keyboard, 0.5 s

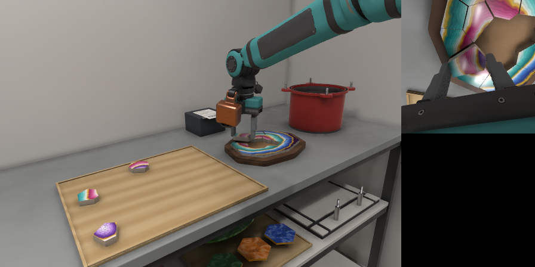R 124 307 853, 0 100 0, 88 0 -48, 56. Camera 359, -1 33 94, 100 4 0

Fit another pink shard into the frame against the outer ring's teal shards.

> a1 f1 s1 x10
